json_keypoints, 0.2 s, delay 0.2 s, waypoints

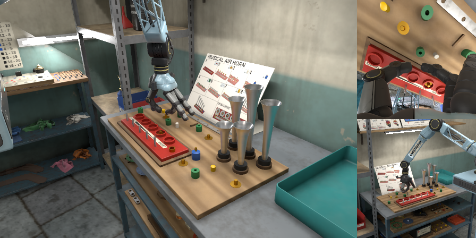R 699 316 81, -2 0 -100, 47 -88 -1, 19, tips 0 -22 158, 30 122 159, 0 20 161, -30 122 159. Base. Camera 210 -593 523, 48 77 -42, 84 -54 -4
{"arm": {"points": [700.6, 315.8, 201.2, 689.4, 333.3, 81.4, 707.7, 299.0, 81.0], "thumb": [0.0, -21.9, 157.6], "index": [30.3, 122.2, 159.3], "middle": [0.0, 20.3, 160.6], "ring": [-30.3, 122.1, 159.0]}, "base": [0.0, 0.0, 0.000]}

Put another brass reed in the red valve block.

{"arm": {"points": [745.9, 380.5, 178.3, 736.8, 398.1, 58.4, 752.7, 362.3, 58.3], "thumb": [0.0, -22.0, 158.5], "index": [30.3, 126.0, 156.3], "middle": [0.0, 20.4, 160.5], "ring": [-30.3, 124.5, 156.6]}, "base": [-0.3, 0.0, 0.000]}
